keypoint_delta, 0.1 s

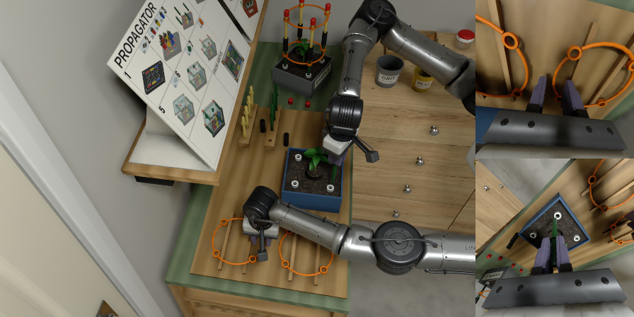R 215 869 698, 0 100 0, -65 0 -76, 10. L 0 1032 546, 0 100 0, -98 0 19, 30. Base. Camera 1093, -5 77 63, 100 7 0

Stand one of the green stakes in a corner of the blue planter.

R498502495492501491504500506 L500500501501501500501501500 B500500500
